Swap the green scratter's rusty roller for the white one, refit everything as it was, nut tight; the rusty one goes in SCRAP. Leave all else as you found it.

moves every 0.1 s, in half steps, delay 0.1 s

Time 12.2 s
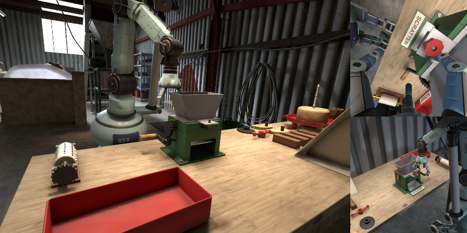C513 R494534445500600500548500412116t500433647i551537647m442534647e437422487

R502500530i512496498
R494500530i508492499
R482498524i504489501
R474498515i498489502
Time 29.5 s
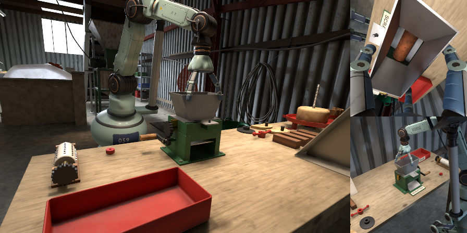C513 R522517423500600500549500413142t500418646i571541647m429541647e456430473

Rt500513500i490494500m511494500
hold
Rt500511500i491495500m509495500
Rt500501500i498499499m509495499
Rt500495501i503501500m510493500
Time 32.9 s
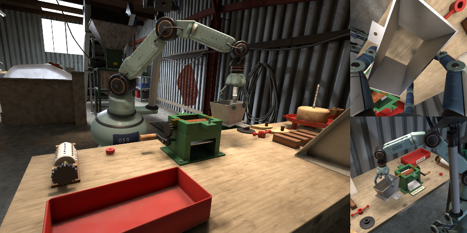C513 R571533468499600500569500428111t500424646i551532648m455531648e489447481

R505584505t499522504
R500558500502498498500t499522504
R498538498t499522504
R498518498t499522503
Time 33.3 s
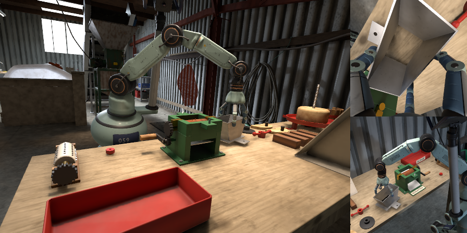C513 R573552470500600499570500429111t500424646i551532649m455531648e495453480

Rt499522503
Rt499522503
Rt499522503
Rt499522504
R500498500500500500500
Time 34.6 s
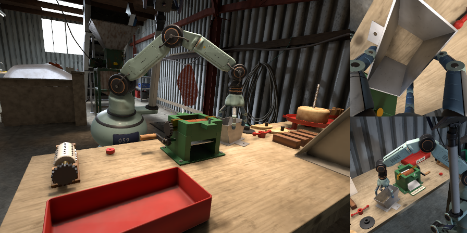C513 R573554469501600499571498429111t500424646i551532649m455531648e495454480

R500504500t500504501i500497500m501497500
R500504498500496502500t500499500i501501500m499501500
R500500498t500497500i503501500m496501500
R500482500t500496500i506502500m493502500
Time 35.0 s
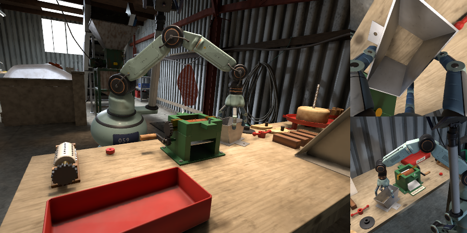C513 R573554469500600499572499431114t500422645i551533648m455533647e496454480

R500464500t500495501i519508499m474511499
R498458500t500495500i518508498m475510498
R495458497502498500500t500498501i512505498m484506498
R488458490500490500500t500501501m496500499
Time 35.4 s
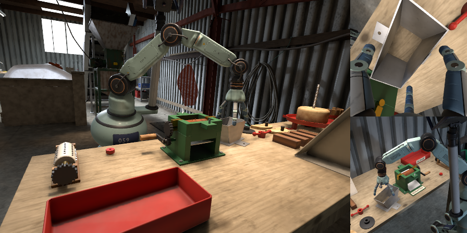C513 R573547469500600499572499431142t500416646i569541648m430542647e494452481

R478454480500478500500t500502501
R467452470500466500500m500499500
R458454462500458502500t500501500
R453458458500452502500
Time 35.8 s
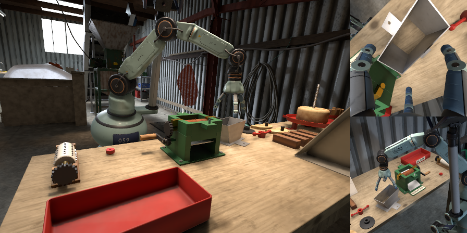C513 R567537464500600500584500447142t500417647i571541647m429542647e488446479

R451462457500448500500
R448468455498446500500
R450472455498446502500
R450476455498446502500
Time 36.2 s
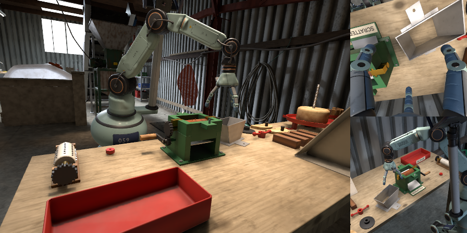C513 R556529454501600500599499483142t500418646i571541647m429541647e478440477

R450480455500446500500
R448486455500446500500
R451490457498448502500
R458500462498454502500
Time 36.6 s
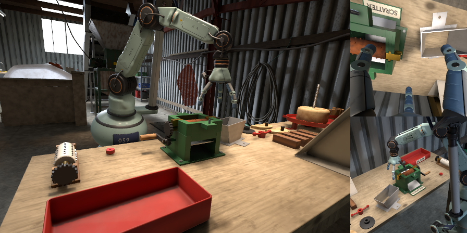C513 R545526445501600500597499524142t500418646i571541647m429541647e470435475

R465510468498462502500
R477522478500474500500
R487530488500486500500
R493526495500494500500
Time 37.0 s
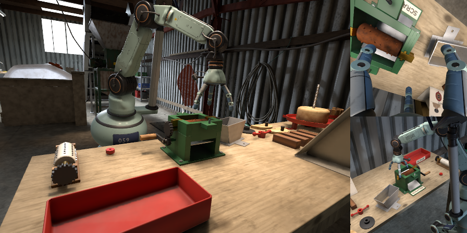C513 R538529439500600501588500547142t500418646i571541647m429541647e466434473

R498520498
R500512500
hold
hold
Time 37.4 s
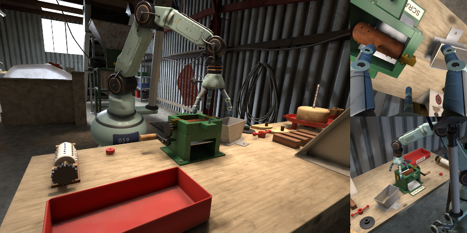C513 R538532438500600500587500549142t500418646i571541647m429541647e467435473

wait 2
Rt500486492i495497500m506496501
Rt500473483i480488506m521487506
Rt500473481i476486506m525485506
Rt500484487i477486504m523487504
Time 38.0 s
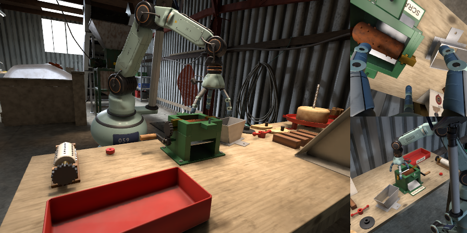C513 R538532438500600500587500549142t500405639i564537648m436537649e467435473

Ri484491500m516491500
Ri490494498m510494498
Ri492495497m508495497
Ri492495497m508496497
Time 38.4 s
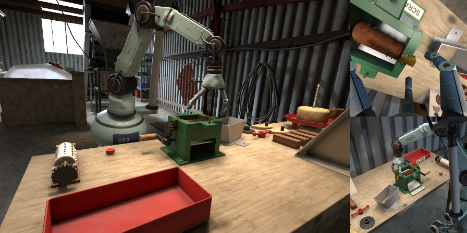C513 R538532438500600500587500548120t500389627i540523652m460523652e467435473

Ri492495496m508496496
Ri494496497m506497497
Ri496498498
hold
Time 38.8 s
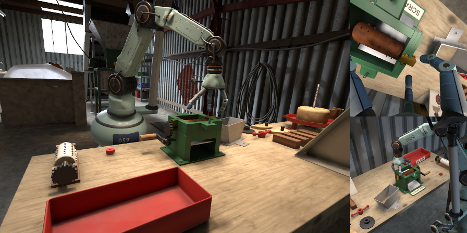C513 R538532438500600500587500548106t500389627i531518647m470518647e467435473

R500504500
R502522500
R504538499
R504538499
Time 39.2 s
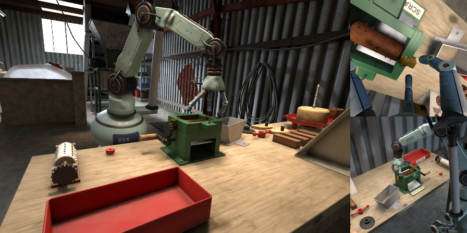C513 R538536438500600500587500548104t500389627i530517647m471517647e467435472

R502528498
R500516498
R500504500
hold
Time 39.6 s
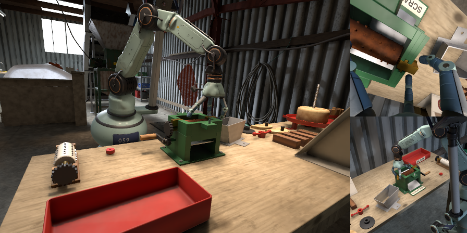C513 R539541438500600500587500548104t500389627i530517647m471517647e470437471

hold
Ri492495500m508495500
Ri489494502m511493502
Ri489493502m511493502
Ri487492499m513492499
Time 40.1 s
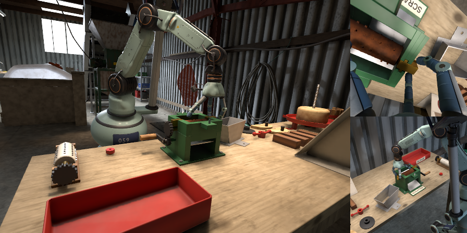C513 R539541438500600500587500548093t500389627i523513648m477513648e470437471

Ri484491496m516491496
Ri486492496m514492496
Ri482492494m518491494
Ri482493493m518492493
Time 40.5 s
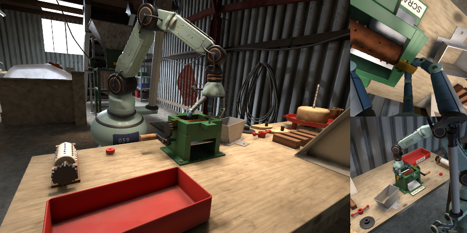C513 R539540438500600500587500549081t500389627i516507649m484507649e470437471

Rm518493492
Rm518494492
hold
hold
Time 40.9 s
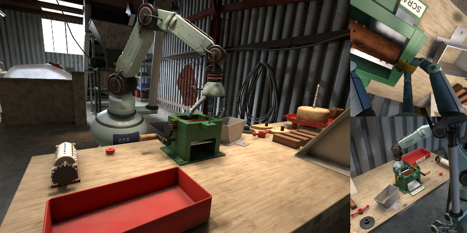C513 R539540438501600500587499549080t500389627i515506649m485506650e470437471

hold
hold
hold
hold
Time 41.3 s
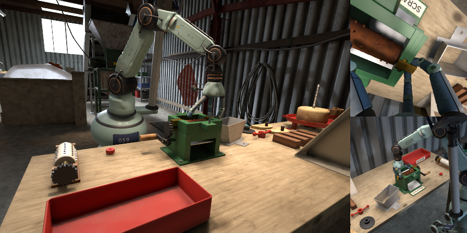C513 R539540438501600500587499549080t500389627i515506649m485506650e470437471

R502492502
R507480503
R505466503
R502458502
R505462495
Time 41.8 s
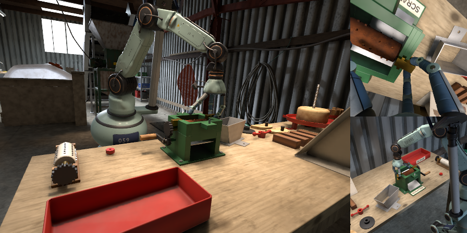C513 R540536439500600500587500548079t500389627i515503649m485503649e469436472

R511470486500502500500
R520470467500508500500
R528472447500514500500
R530482425500526502500
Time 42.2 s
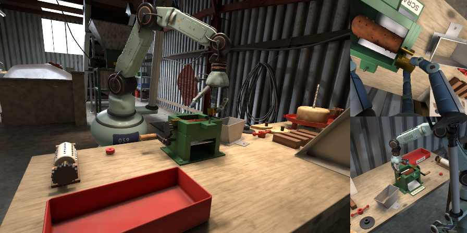C513 R542529435500600500589499546079t500389627i515503649m485503649e469437471

R526494407500538500500
R517508403498544500500
R510518404498546500500
R506526409500548498500
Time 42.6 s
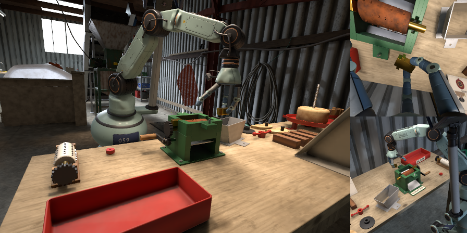C513 R548527417500600501598500522079t500389627i515503649m485503649e477446462

R501532412500550498500
R495534415498548500500
R493538414498550500500
R492542418500550500500
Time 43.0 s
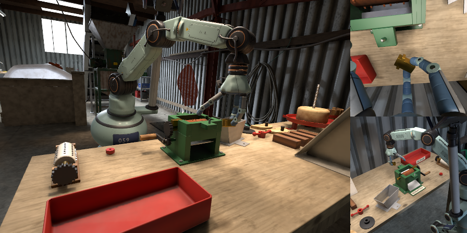C513 R549534397500600501599500485079t500389627i515503649m485503649e483460451

R488546421500550500500
R483548424498548498500
R479552427498550498500
R474556432500552500500
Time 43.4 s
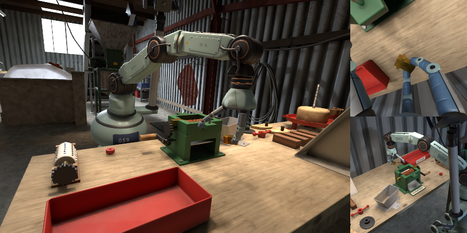C513 R546544380500600501586500450079t500389627i515503649m485503649e485476441

R471560436500550500500
R466560450498544500500
R462558465498538500500
R462550483500528500500
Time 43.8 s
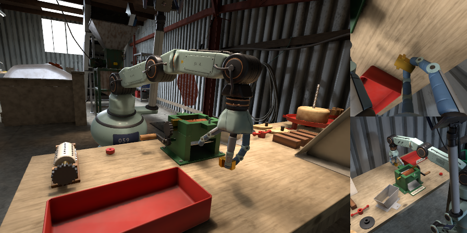C513 R540557366500600500562501421079t500389627i515503649m485503649e484493433

R465542497500518500500
R473534509500510498500
R484532511
R493526505
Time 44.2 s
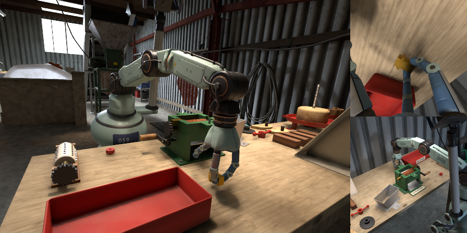C513 R532567365500600500549500413079t500389627i515503649m485503649e480487432

R496522501
hold
hold
R500504500500500502500
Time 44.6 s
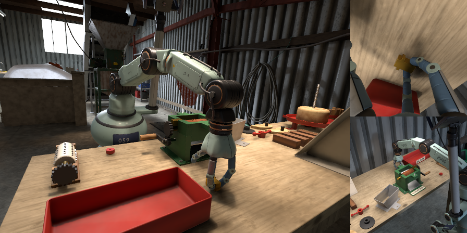C513 R531571365501600500549500413079t500389626i515503649m485503649e480486432

hold
hold
Ri503503500m497503500
Ri511506499m489506499
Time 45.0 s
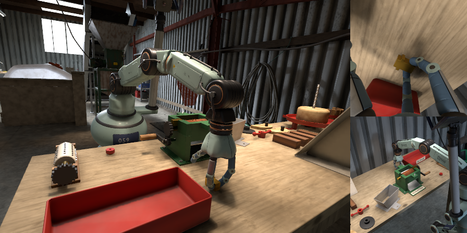C513 R531572365500600500548500413079t500389626i515502649m485503649e480487431

hold
Ri511507499m490506498
Ri510509500m490509500
Ri505508500m494508500
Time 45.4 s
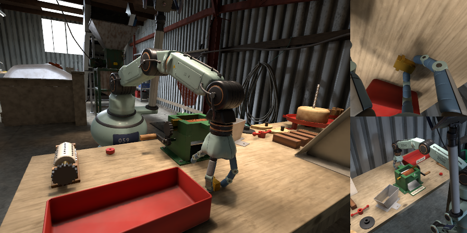C513 R531572365500600500549500413093t500389626i525508648m475508648e480487431

Rm498506500
Ri500503499m500503499
hold
Rm500501499
